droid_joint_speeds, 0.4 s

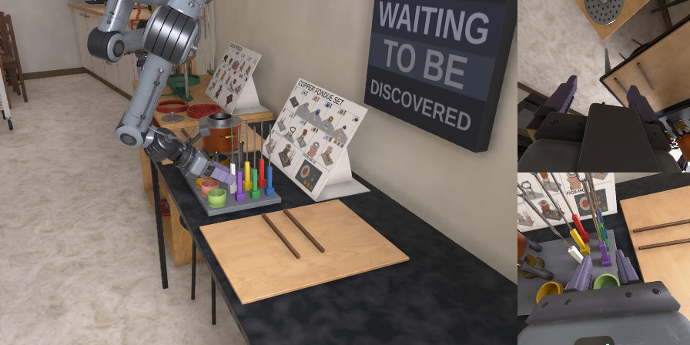R joints -53 36 -55 87 75 10 -132, 3 -322 102, 82 -16 -55, -19 -98 0, 43. L joints -35 -11 32 130 64 -102 -66, 100 430 196, 0 0 -100, 50 -87 0, 94. Torso joints 584. Base. Camera -572 -1331 633, 51 76 -41, 83 -56 1

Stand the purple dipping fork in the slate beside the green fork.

[-0.51, 0.27, -0.01, 0.73, 0.26, 0.14, -0.33, 0.00, 0.00, 0.00, 0.00, 0.00, 0.00, -0.01, 0.00, 0.00, -0.001, 0.000, 0.000, 0.000]
